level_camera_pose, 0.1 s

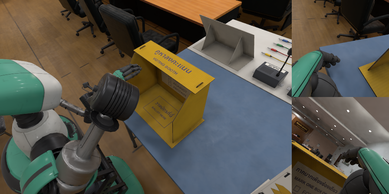R -132 556 588, 66 57 50, 45 -82 35, 96, tips 15 -12 123, 22 106 124, 4 106 125, -12 107 122, -28 102 104. L -296 862 656, 67 70 26, 48 -14 -87, 96, tips 15 12 123, 21 -105 124, 4 -106 126, -12 -107 122, -29 -104 103. Base. Camera 909, -9 76 64, 99 12 0
R467639397566557550545418535096t500500500i500500500m500500500r500500500l500500500 L426715414567570526548486413096t500500500i500500500m500500500r500500500l500500500 B500500500

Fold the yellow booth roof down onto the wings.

R468640398565557550545418535096t500500501i500500501l499503498 L427716415566570526548486414096
